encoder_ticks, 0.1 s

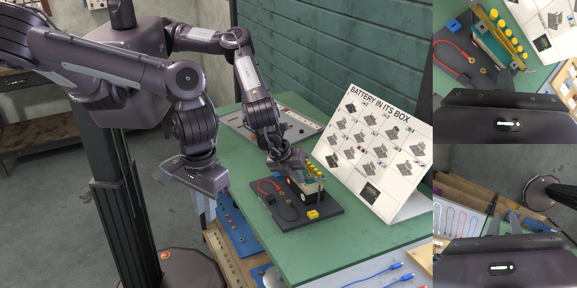R joints 5 131 -13 121 -61 32 62, 355 -431 294, 0 1 -100, -87 50 1, 21. L joints 91 -19 -116 58 -77 -14 65, 553 -73 120, 43 25 -87, 89 -30 36, 0. Torso joints 839. Base. Camera 531 -986 814, -21 83 -52, 98 19 -8
2108,3542,1896,3425,1351,2406,2756,21,3080,1837,728,2707,1168,1884,2784,0,839,0,0,2048

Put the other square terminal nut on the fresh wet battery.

2109,3542,1895,3424,1352,2406,2755,21,3080,1839,725,2699,1172,1887,2773,0,839,0,0,2048
